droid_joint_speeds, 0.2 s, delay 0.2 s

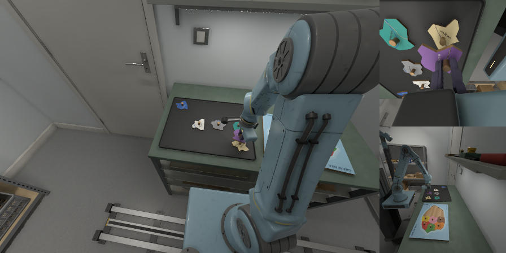R joints -20 19 -23 132 5 37 55, 414 6 92, 0 0 -100, -98 -20 0, 13. Torso joints 537. Base. Camera 14 194 638, 61 8 -79, 13 -99 0

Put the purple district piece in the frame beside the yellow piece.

[0.59, 0.10, -0.05, -0.17, 0.00, 0.11, -0.61, 1.00, 0.000, 0.000, 0.000, 0.00]
